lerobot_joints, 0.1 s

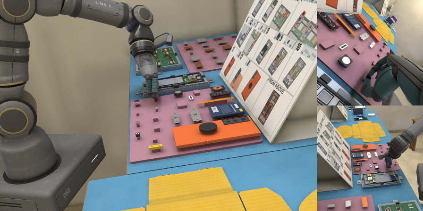R joints -35 8 10 107 -36 85 125, 371 158 15, 1 -2 -100, 34 -94 2, 3, tips 15 27 90, 15 49 91, 5 36 56. Torso joints 367. Base. Camera 667 -633 352, -32 86 -39, 95 28 -14
{"j1.pos": -34.8, "j2.pos": 8.4, "j3.pos": 10.4, "j4.pos": 106.9, "j5.pos": -35.6, "j6.pos": 85.0, "j7.pos": 125.3, "grip.pos": 4, "thumb_x.pos": 14.9, "thumb_y.pos": 26.9, "thumb_z.pos": 89.8, "index_x.pos": 15.2, "index_y.pos": 49.2, "index_z.pos": 91.3, "middle_x.pos": 5.4, "middle_y.pos": 36.5, "middle_z.pos": 55.5, "t1.pos": 367.5, "forward.pos": 0.0, "left.pos": 0.0, "turn_left.pos": 0.0}

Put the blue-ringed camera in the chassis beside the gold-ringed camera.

{"j1.pos": -34.8, "j2.pos": 7.8, "j3.pos": 10.5, "j4.pos": 105.1, "j5.pos": -35.4, "j6.pos": 87.1, "j7.pos": 124.0, "grip.pos": 0, "thumb_x.pos": 15.4, "thumb_y.pos": 29.5, "thumb_z.pos": 88.6, "index_x.pos": 16.0, "index_y.pos": 46.3, "index_z.pos": 89.8, "middle_x.pos": 5.3, "middle_y.pos": 36.5, "middle_z.pos": 55.4, "t1.pos": 367.5, "forward.pos": 0.2, "left.pos": 0.2, "turn_left.pos": 0.0}
